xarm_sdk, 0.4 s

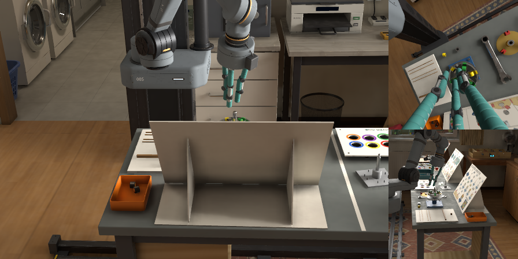R 366 288 969, -25 -9 -96, -32 95 -1, 24. Base. Camera 1819 334 1593, -89 -10 -45, -9 100 -4
arm.set_servo_cartesian([365.9, 287.6, 968.6, -179.7, -15.5, -161.7])
arm.set_gripper_position(160)
base.move(0.0, 0.0, 0.0)

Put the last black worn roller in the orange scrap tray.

arm.set_servo_cartesian([363.4, 282.8, 933.9, -170.3, -17.3, -181.0])
base.move(0.0, -0.1, 0.0)
